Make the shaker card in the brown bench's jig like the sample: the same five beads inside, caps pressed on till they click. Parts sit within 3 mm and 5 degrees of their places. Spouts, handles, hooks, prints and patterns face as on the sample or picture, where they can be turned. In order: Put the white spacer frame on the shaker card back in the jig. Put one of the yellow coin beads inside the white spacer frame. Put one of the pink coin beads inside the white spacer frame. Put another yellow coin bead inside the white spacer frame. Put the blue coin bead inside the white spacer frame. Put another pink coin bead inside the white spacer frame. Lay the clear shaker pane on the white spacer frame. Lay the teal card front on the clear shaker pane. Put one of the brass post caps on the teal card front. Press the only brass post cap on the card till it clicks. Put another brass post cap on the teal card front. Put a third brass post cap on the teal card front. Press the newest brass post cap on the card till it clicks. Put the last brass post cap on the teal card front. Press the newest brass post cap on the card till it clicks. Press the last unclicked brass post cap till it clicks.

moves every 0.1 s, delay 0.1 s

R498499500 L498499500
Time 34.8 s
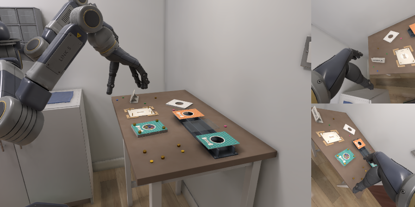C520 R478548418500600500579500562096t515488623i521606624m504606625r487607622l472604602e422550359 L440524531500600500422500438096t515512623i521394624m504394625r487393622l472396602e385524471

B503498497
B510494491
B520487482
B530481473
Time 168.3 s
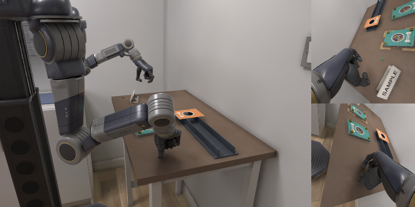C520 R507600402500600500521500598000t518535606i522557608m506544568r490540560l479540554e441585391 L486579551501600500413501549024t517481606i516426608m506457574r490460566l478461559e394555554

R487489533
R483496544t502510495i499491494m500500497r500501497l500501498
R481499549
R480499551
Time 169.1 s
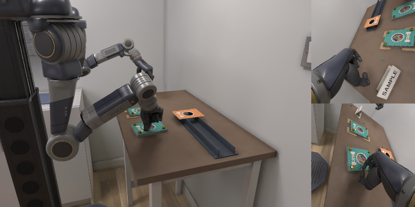C520 R492597443500600499521501598001t518535606i518557608m506545562r490542556l478542551e430585394 L486579551501600500413501549024t517481606i516426608m506457574r490460566l478461559e394555554

R480499551t501515491i503486490
R480499551t502517490i504484489
R481499550t501519488i504482487
R481499550t502521487i505481486e546498496
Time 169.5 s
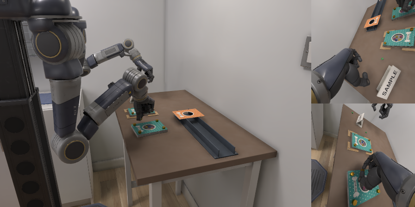C520 R484597466500600499521501598001t519535606i518557608m506545562r490543556l478542551e440585391 L486579551501600500413501549024t517481606i516426608m506457574r490460566l478461559e394555554

R481499551
R482499550
R482499551i505480485
R482499550
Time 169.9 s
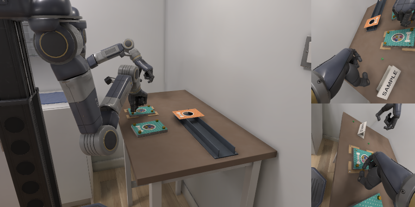C520 R476596489500600499521501598001t520535606i518557608m506545562r490543556l478542551e463581396 L486579551501600500413501549024t517481606i516426608m506457574r490460566l478461559e394555554

R485499544
R488499535
R493503521
R498507509
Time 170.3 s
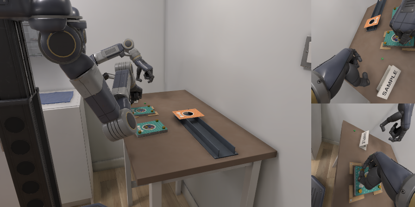C520 R470597505500600499521501598000t520535606i518557608m506545562r490543556l478542551e472576408 L486579551501600500413501549024t517481606i516426608m506457574r490460566l478461559e394555554

R500506502t499519488i504481486
Rt498515491i503485489m500501499r500501499l500500499
Rt498510494i503489492
Rt498509495i502490493
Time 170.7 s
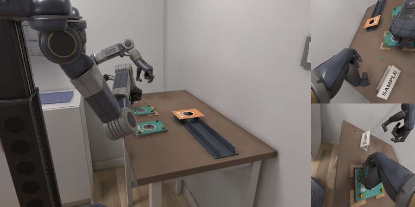C520 R470599506500600500521500598001t518535606i521557608m506545562r490543555l478542550e472576408 L486579551501600500413501549024t517481606i516426608m506457574r490460566l478461559e394555554

hold
Rt502509496m500500501l501500501
R500499498
hold
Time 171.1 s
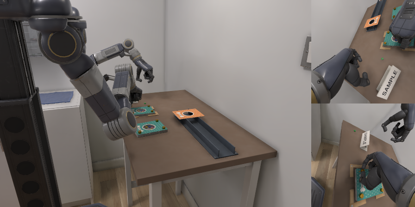C520 R470598506500600500521500598001t516535606i521556608m506546562r490544555l478542550e472577408 L486579551501600500413501549024t517481606i516426608m506457574r490460566l478461559e394555554

hold
hold
hold
hold
Rt504509495
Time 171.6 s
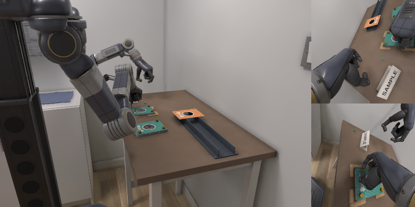C520 R470598506500600500521500598001t516535606i521556608m506546562r490544555l478542551e472577408 L486579551501600500413501549024t517481606i516426608m506457574r490460566l478461559e394555554

hold
hold
R498502499
R497505499
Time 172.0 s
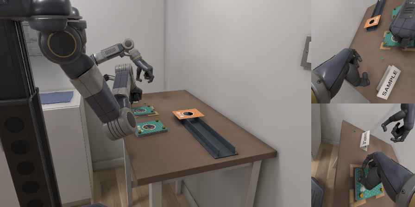C520 R470599506500600500521500598001t519534606i521556608m506546562r490544555l478542551e472577408 L486579551501600500413501549024t517481606i516426608m506457574r490460566l478461559e394555554

R497507499
R499505499
R500502499
Rt501512494i500489493
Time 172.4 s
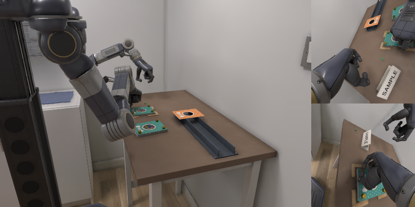C520 R470601506500600500521500598002t519534606i521556607m506546562r490544555l478542551e471577408 L486579551501600500413501549024t517481606i516426608m506457574r490460566l478461559e394555554

hold
Rt501510496i500491495
Rt500508496
R499500499t500503499i500497499
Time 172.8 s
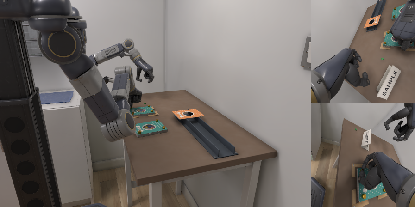C520 R470601506500600500521500598001t520535606i521556608m506546562r490544555l478542551e471577408 L486579551501600500413501549024t517481606i516426608m506457574r490460566l478461559e394555554

Rt500499500i500501500
Rt500497500i500502500
Rt500496500i500504500
hold
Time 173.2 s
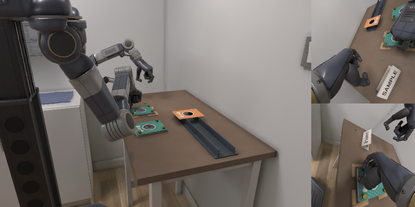C520 R470601506500600500521500598003t520533606i521557608m506546562r490544555l478542551e471577408 L486579551501600500413501549024t517481606i516426608m506457574r490460566l478461559e394555554

Rt500499500i500504500m500499503r500499502l500499501
Rt499501500i499502500m500498507r500497504l501497503
Rt498501500i498502500m500498507r500498504l500499504
R500495500m500499507r500498507l500499503
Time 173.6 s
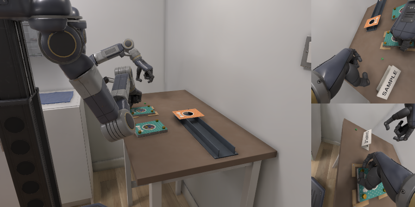C520 R470601506500600500521500598006t519532606i520561608m506544567r490542558l478540552e471577408 L486579551501600500413501549024t517481606i516426608m506457574r490460566l478461559e394555554

R500492502i498501500m500500505l500499506
R500495506i499500500m500500504r500500504l501499505
R500501508r500500502
R500505505r500500502
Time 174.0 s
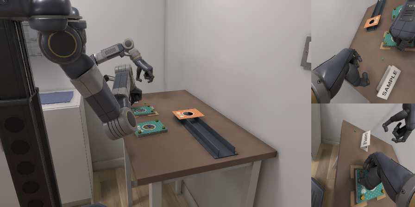C520 R470600508500600500521500598006t518532606i518562608m506543573r490541564l478539558e472576410 L486579551501600500413501549024t517481606i516426608m506457574r490460566l478461559e394555554

R500507501
R500509499
R500511498
R500514499
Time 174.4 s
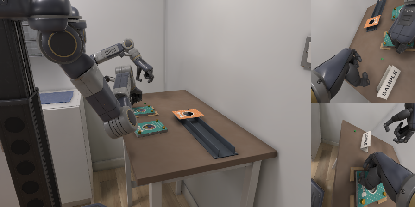C520 R470601509500600500521499598004t517533604i518562608m506543574r490540566l479539559e472576410 L486578551501600500413501549024t517481606i516426608m506457574r490460566l478461559e394555554

R500516499
R499515499t500497505
R499513499
R499507500t501495508
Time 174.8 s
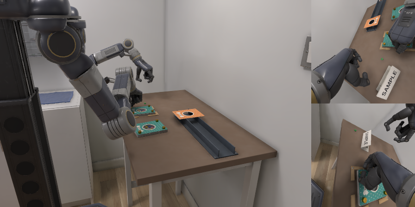C520 R470602509500600501521499598003t517535601i518562608m506543574r490540566l479539559e472576410 L486579550501600500413501549024t517481606i516426608m506457574r490460566l478461559e394555554

R499500500t501494508
R499494500t501493508
R498489498t501493507e506496503
R497490497t500495505
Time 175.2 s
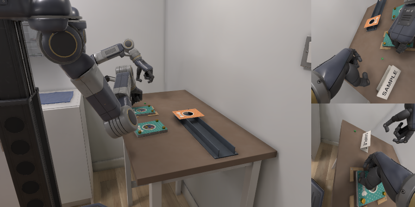C520 R470600510500600499521501598007t518531608i518562608m506543574r490540566l479539559e474575411 L486579551501600500413501549024t517481606i516426608m506457574r490460566l478461559e394555554

Rt500501499
Rt500503496
Rt500504496
R500499500
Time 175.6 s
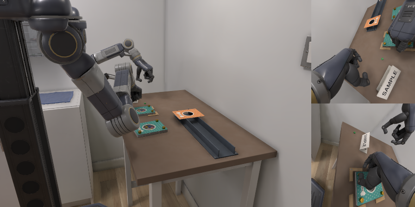C520 R470598509500600500521500598008t518530608i518562608m506543574r490540566l479539559e474575411 L486579551501600500413501549024t517481606i516426608m506457574r490460566l478461559e394555554

R500493499
R500486497
R503479493
R507477486t499495500i499505500
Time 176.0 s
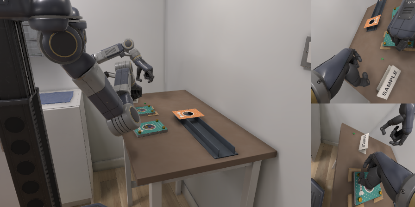C520 R470594509500600500521500598006t518532607i518562608m506543574r490540566l479539559e475574412 L486579551501600500413501549024t517481606i516426608m506457574r490460566l478461559e394555554

R514482474t498488501i498512500
R520488463
R523492457t499492501
R524493456t500497499
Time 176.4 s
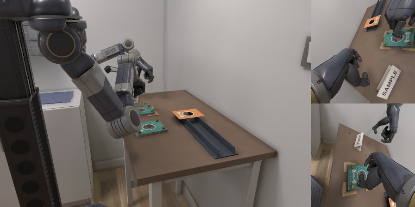C520 R477587497500600500521500598022t516521608i516573608m506543574r490540566l479539559e473577403 L486579551501600500413501549024t517481606i516426608m506457574r490460566l478461559e394555554

R525494456
R525494456
R523494459e489504480
R520495464e492502484
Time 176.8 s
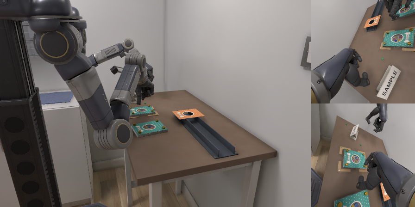C520 R488584478500600501521499598024t516519607i516574608m506543574r490540566l479539559e466580392 L486579551501600500413501549024t517481606i516426608m506457574r490460566l478461559e394555554

R514496473e495501490
R509498483
R504499492
R501499497
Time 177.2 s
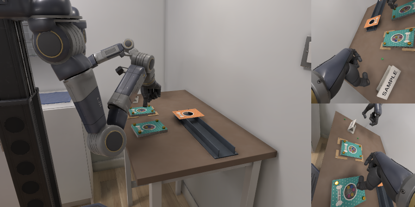C520 R494583468500600500521500598024t516519607i516574608m506543574r490540566l479539559e464581389 L486579551501600500413501549024t517481606i516426608m506457574r490460566l478461559e394555554

hold
hold
hold
hold
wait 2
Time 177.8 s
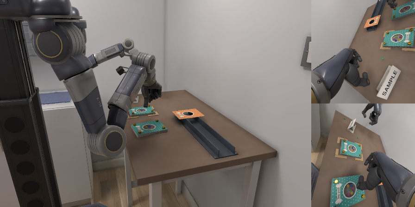C520 R494583468500600500521500598024t516519607i516574608m506543574r490540566l479539559e465581389 L486579551501600500413501549024t517481606i516426608m506457574r490460566l478461559e394555554

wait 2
R496501504t501507500i501492500
R492502510t501511500i501488500
R487503519i501489500
R482504528t501507500i501495500
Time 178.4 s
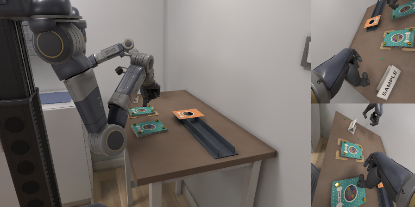C520 R491583473500600500521500598010t517528607i518564608m506543574r490540566l479539559e466580391 L486579551501600500413501549024t517481606i516426608m506457574r490460566l478461559e394555554

R477506534t499497499i500498499
R475507538t500503497i502492496m500500498r500500498l500500498
R474507540t500499500i500499500m500500501r500500501l500500501
R474506540t501502501r500500501l500500501
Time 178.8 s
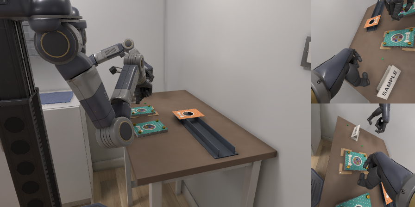C520 R481587489500600499521501598005t517531605i519559606m506543573r490540565l478539558e472578400 L486579551501600500413501549024t517481606i516426608m506457574r490460566l478461559e394555554

R475506538t500500501i499501501m500500501r500500501
R477507535t500502500i500501500
R482512527t500501500i500501500
R488517517e500498508
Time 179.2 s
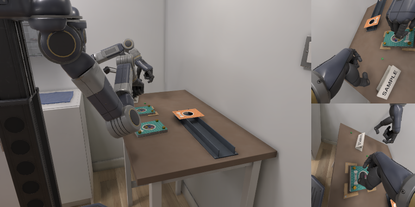C520 R471591505500600499521501598005t518532606i518561607m506543574r490540566l478539560e475574411 L486579551501600500413501549024t517481606i516426608m506457574r490460566l478461559e394555554

R494517508
R498514502
R499508499
hold
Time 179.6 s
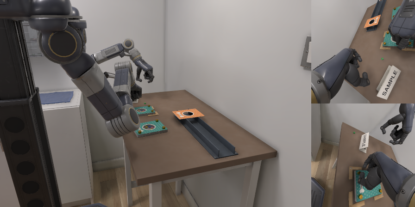C520 R470597508500600500521500598006t518532606i518562608m506543574r490540566l478539560e474575410 L486579551501600500413501549024t517481606i516426608m506457574r490460566l478461559e394555554

hold
hold
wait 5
R500503502
R501507505
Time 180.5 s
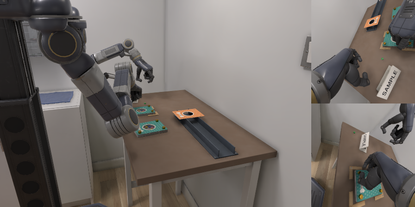C520 R470597508500600500521500598006t518532606i518562608m506543574r490540566l478539560e474575410 L486579551501600500413501549024t517481606i516426608m506457574r490460566l478461559e394555554

R501509505
R500509502
R500508500
R500508499
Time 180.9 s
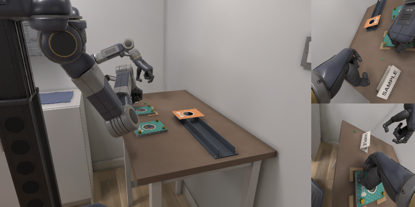C520 R470601510500600500521500598006t518532606i518562608m506543574r490540566l478539560e473575411 L486579551501600500413501549024t517481606i516426608m506457574r490460566l478461559e394555554

R500511499
R500514499
R500517499
R500518500
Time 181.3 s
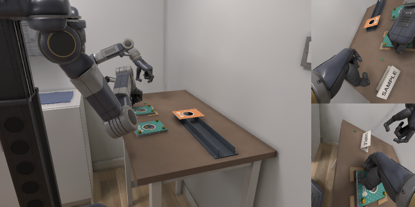C520 R470602510500600501521499598003t517534602i518562608m506543574r490540566l478539560e473576410 L486578550501600500413501549024t517481606i516426608m506457574r490460566l478461559e394555554

R500517500t500497506
R500515500t500496507
R500509501t501495508
R500501500t501494509
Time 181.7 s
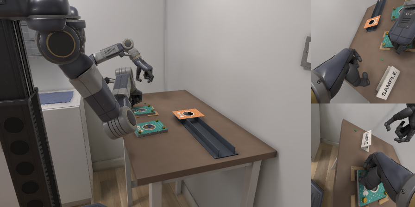C520 R470602509501600501521499598003t517535601i518562608m506543574r490540566l478539560e473576410 L486579550501600500413501549024t517481606i516426608m506457574r490460566l478461559e394555554

R499494499t501494509
R498488498t500493508
R497490497
R498495497501500500500t500499500
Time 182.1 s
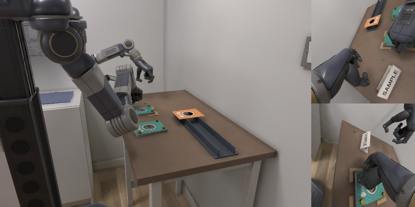C520 R470599510500600500521500598009t518529611i518562608m506543574r490540566l478539560e474575412 L487579551501600500413501549024t517481606i516426608m506457574r490460566l478461559e394555554

Rt500503496
Rt500504495
R500498500
R500492499
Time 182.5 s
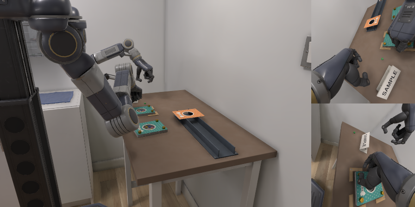C520 R470598510500600500521500598007t518531607i518562608m506543574r490540566l478539560e474575411 L486579551501600500413501549024t517481606i516426608m506457574r490460566l478461559e394555554

R501486499
R510485501
R521488503
R534494506
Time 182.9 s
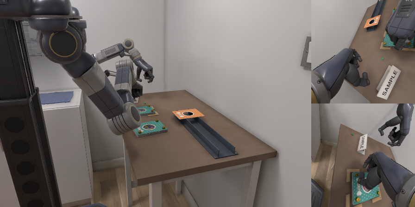C520 R473593510500600500521500598006t518531606i518562608m506543574r490540566l478539560e477572413 L486579551501600500413501549024t517481606i516426608m506457574r490460566l478461559e394555554

R541500508e517488503
R540502507
R531504505
R518508502
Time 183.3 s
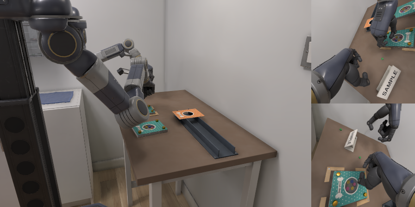C520 R490593514500600500521500598006t518531606i518562608m506543574r490540566l478539560e483568415 L486579551501600500413501549024t517481606i516426608m506457574r490460566l478461559e394555554

R507510500
R501507499
R500502499
hold
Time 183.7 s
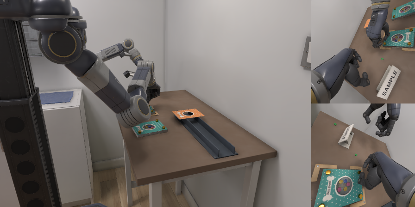C520 R493596514500600500521500598006t518531606i518562608m506543574r490540566l478539560e482568414 L486579551501600500413501549024t517481606i516426608m506457574r490460566l478461559e394555554

hold
hold
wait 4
R500504502
R500508506
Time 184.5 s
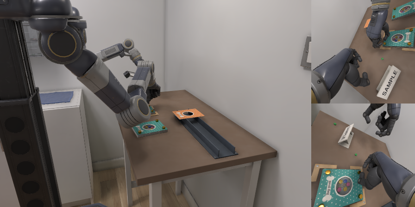C520 R493597514500600500521500598006t518531606i518562608m506543574r490540566l478539560e482568415 L486579551501600500413501549024t517481606i516426608m506457574r490460566l478461559e394555554

R500509505
R500508503
R499508501
R499508499
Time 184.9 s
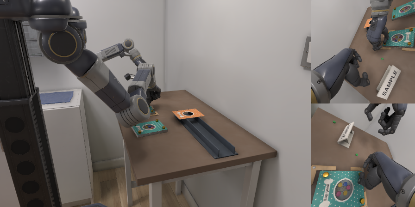C520 R494601517500600500521500598006t518531606i518562608m506543574r490540566l478539560e482568416 L486579551501600500413501549024t517481606i516426608m506457574r490460566l478461559e394555554

R499511498
R499514499t500500501
R499517499
R500518499
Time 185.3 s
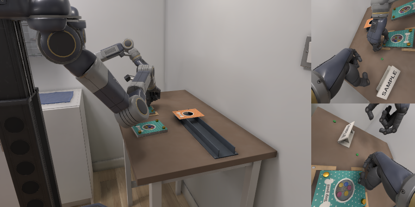C520 R494602517500600501521499598004t517533602i518562608m506543574r490540566l478539560e481569416 L486578551501600500413501549024t517481606i516426608m506457574r490460566l478461559e394555554

R500517499t501498505
Rt501497507
R499509500t501496508
R499502500t501495509
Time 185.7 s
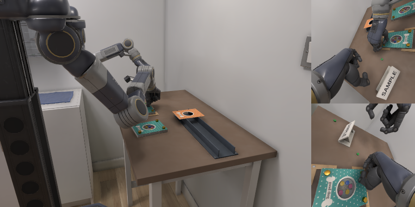C520 R494602516500600501521499598003t517535601i518562608m506543574r490540566l478539560e481569415 L486578550501600500413501549024t517481606i516426608m506457574r490460566l478461559e394555554

R498495499t501495508
R497489497t501494508
R497490497
Rt500499500
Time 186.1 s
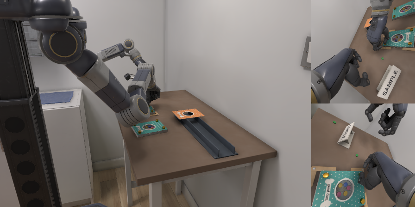C520 R493599517500600500521500598008t518530610i518562608m506543574r490540566l478539560e482568416 L487579551500600500413501549024t517481606i516426608m506457574r490460566l478461559e394555554

Rt499502496
Rt499503496
R500499499
R500493499
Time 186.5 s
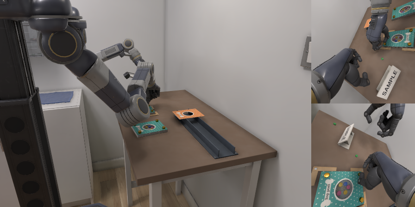C520 R493598516500600500521500598006t517531607i518562608m506543574r490540566l478539560e482568416 L486579551501600500413501549024t517481606i516426608m506457574r490460566l478461559e394555554

R500485498
R499479492
R499476483t500495499i499505500
R500481470t499488501i498512500e502504482
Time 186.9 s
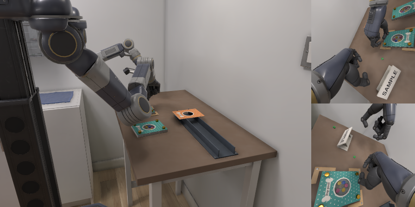C520 R493590513500600500521500598007t517531607i518563608m506543574r490540566l478539560e484567415 L486579551501600500413501549024t517481606i516426608m506457574r490460566l478461559e394555554

R501489458e497511472
R501493451t499492501
R501493449t500497499
R501493449t500499499i500501500
